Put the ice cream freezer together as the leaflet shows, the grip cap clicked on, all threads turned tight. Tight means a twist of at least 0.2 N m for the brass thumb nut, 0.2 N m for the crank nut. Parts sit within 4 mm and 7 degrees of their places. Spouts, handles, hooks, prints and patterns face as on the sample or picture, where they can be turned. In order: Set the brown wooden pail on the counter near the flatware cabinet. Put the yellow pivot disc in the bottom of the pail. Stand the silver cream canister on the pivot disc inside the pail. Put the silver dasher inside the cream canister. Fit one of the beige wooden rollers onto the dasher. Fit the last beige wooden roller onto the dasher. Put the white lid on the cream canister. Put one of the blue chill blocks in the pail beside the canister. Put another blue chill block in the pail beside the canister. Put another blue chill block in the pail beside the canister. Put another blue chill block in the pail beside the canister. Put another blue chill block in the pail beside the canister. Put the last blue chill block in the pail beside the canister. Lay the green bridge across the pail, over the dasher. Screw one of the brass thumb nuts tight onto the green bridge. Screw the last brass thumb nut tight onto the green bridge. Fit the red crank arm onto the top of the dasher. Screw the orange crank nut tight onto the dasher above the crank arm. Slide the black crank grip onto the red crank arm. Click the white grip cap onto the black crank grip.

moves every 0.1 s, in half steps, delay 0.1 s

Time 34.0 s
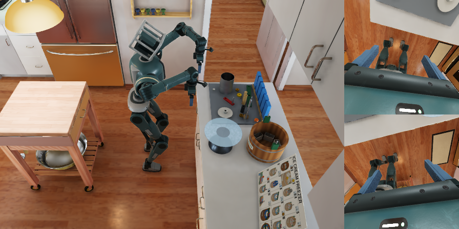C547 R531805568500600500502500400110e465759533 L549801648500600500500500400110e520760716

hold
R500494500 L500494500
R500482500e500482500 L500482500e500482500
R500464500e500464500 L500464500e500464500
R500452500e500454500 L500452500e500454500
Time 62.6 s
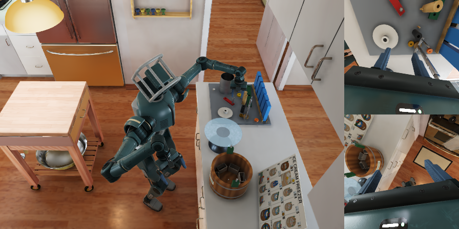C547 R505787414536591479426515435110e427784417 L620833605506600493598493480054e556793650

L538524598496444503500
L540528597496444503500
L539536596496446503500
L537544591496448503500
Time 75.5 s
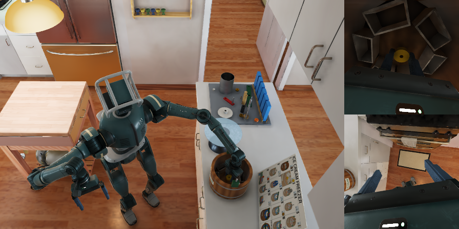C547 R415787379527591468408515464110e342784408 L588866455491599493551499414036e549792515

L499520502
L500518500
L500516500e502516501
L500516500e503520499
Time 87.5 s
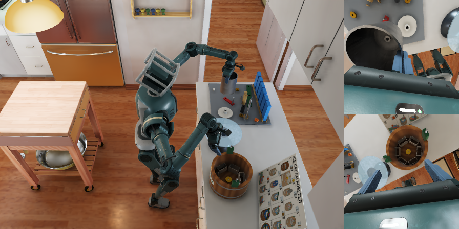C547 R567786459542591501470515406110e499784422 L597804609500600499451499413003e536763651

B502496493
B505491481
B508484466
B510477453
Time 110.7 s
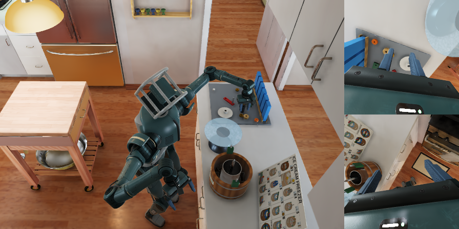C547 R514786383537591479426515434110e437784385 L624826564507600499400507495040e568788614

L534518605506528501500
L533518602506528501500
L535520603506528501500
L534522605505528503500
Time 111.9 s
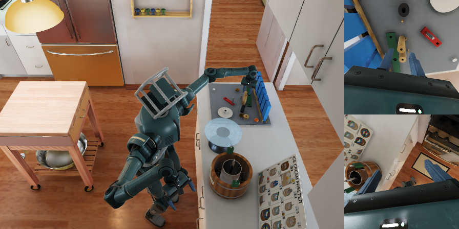C547 R514787383537591479426515434110e437784385 L644844625503600504412501548040e567792615

L504506502501502498500
hold
hold
hold
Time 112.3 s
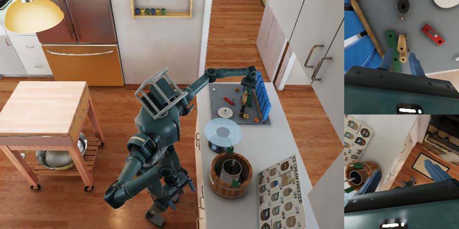C547 R514786383537591479426515434110e437784385 L645845626504600505413501549040e568792614

hold
hold
L501500498
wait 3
L500508500
L500518500
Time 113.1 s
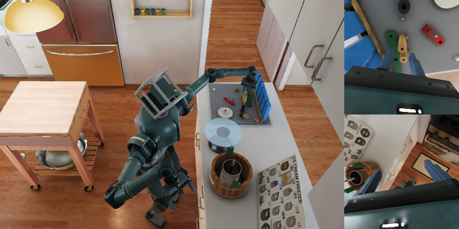C547 R514787383537591479426515434110e437784385 L645845626504600505413501549040e568792614

L500528500
L500534500
L500530500
L500520500
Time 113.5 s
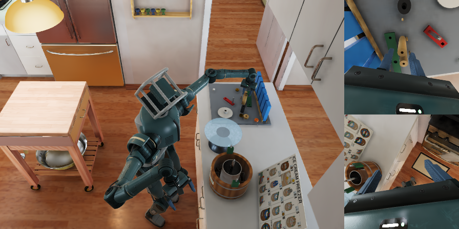C547 R514787383537591479426515434110e437784385 L645850626504600505413501549040e568794614

L500510500
hold
hold
L500498500500500500480
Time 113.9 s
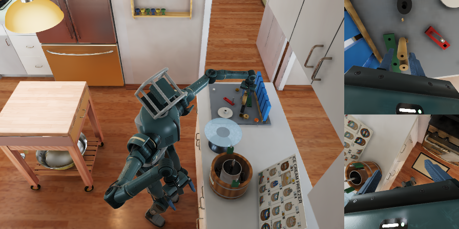C547 R514787383537591479426515434110e437784385 L645853626504600505413501549040e568794614

hold
L500500500
hold
hold
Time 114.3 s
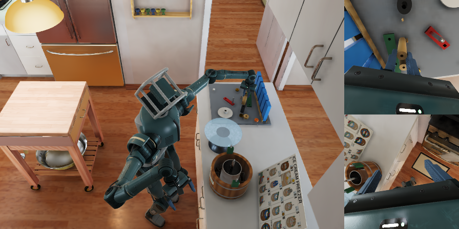C547 R514787383537591479426515434110e437784385 L645853626504600505413501549023e568794614

hold
L500500500500500500496
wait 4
L500484500
L499464497
L494438481500498500500
L490420460
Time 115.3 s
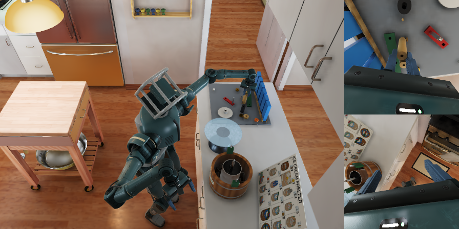C547 R514787383537591479426515434110e437784385 L645850626504600505413501549023e568794615

L483422436500496500500
L477434417499492502500
L476450405499492502500
L479460397499492502500
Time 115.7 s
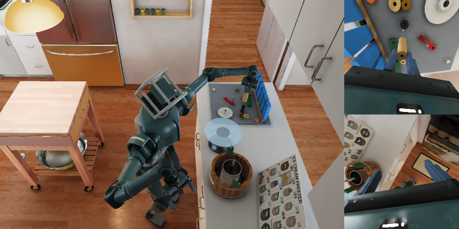C547 R514787383537591479426515434110e437784385 L641834613504600505411501546023e565792617

L479468393499492502500e507482490
L481472392499492502500e513476484
L484476391500492500500e519474478
L486480388500492500500
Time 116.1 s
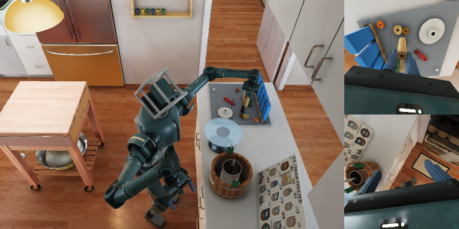C547 R514786383537591479426515434110e437784385 L637826591503600506409501541023e567789615

L491482388497492501500
L491482388497492501500
L493484387500492500500
L495486388500492500500
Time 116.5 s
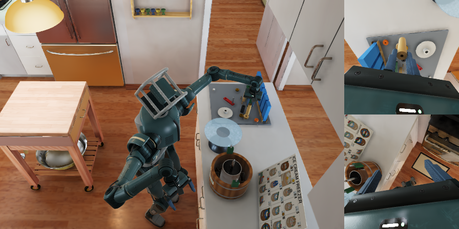C547 R514787383537591479426515434110e437784385 L634822567503600506406500535023e573783607

L497488389497492501500e534466437
L498488387498492499500e531464430
L499486388500492500500
L497488389500492500500
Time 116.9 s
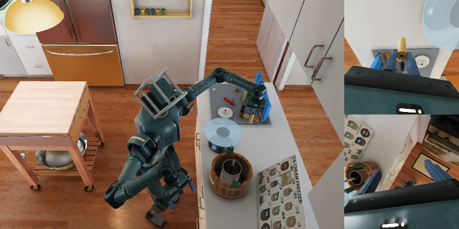C547 R514786383537591479426515434110e437784385 L633819543502600506404501529023e580776594

L497488389498492499500
L495488388498492499500e521478411
L494488390500492500500e514480407
L490488390500492500500e510486405
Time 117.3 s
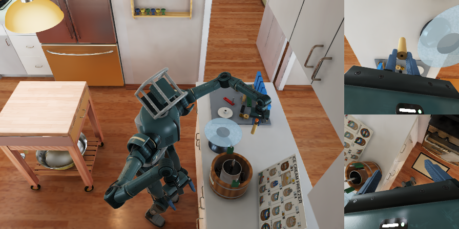C547 R514786383537591479426515434110e437784385 L632816519502600506403500523023e586771575

L485488389500492500500e504490404
L481488392498492499500e498492403
L474488393498492499500e491494404
L467488393500492500500e485496406
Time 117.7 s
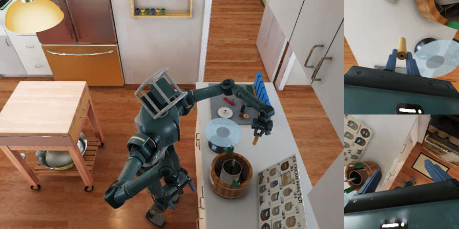C547 R514787383537591479426515434110e437784385 L629814495501600506402500517023e587769554

L457488395500492500500e482496408
L449492402500492500500e476498419
L439492407500492500500e474498427
L432492415500492500500e471496436
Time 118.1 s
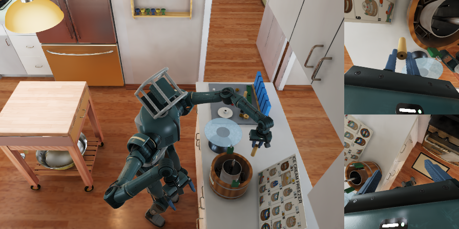C547 R514787383537591479426515434110e437784385 L620811473501600506401500511023e583768534

L421494423498492499500e470494447
L416496429498494499500e471494457
L411498438500494500500e474492463
L412502448500494500500e478490470
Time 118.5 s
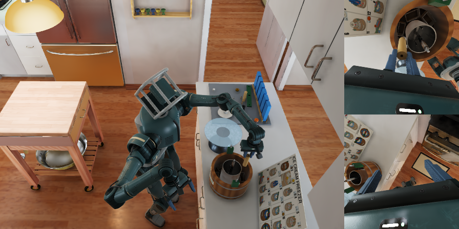C547 R514787383537591479426515434110e437784385 L603810456501600506400500506023e577767522

L431508464e485494481
L457510479499498502500e492498489
L481506492
L494504499
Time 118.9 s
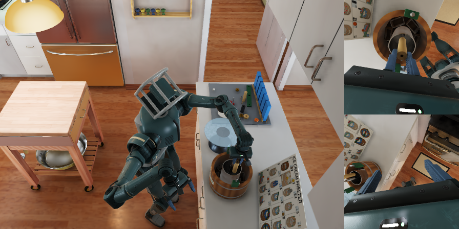C547 R514787383537591479426515434110e437784385 L588811447501600507400500502023e573766517

hold
hold
L500516500
L500532500501502498500
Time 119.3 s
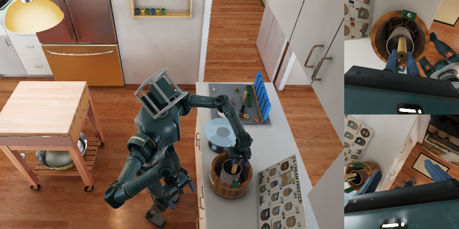C547 R514787383537591479426515434110e437784385 L587812447500600506400500502023e573766517

L500544500
L500544500
L500536500
L500528500
